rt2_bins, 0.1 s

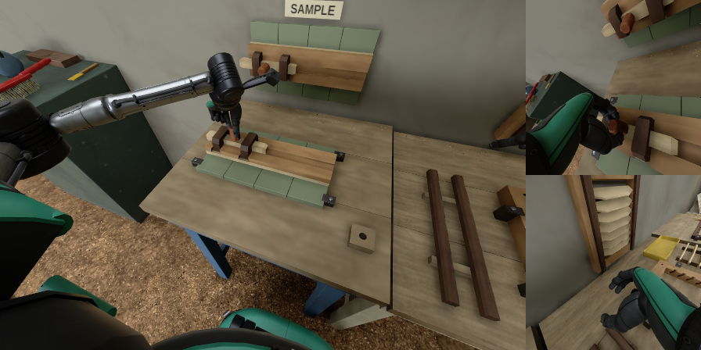R 639 -339 143, 58 27 -77, 42 -91 0, 48, tips 15 15 125, 24 78 125, 6 78 125, -10 40 66, -21 39 59. L 536 299 98, 0 1 -100, -74 -67 0, 23, tips 16 -26 124, 23 -65 125, 7 -65 125, -10 -40 61, -21 -40 56. Base. Head 22 44. Camera 122 30 466, 59 27 -77, 37 -93 -4

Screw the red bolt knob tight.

0 128 128 128 128 128 128 126 128 128 128 128 128 128 128 128 128 128 128 128 128 128 128 127 128 128 128 130 86 233 128 127 127 128 129 128 127 129 127 128 128 127 128 129 127 128 128 128 128 128
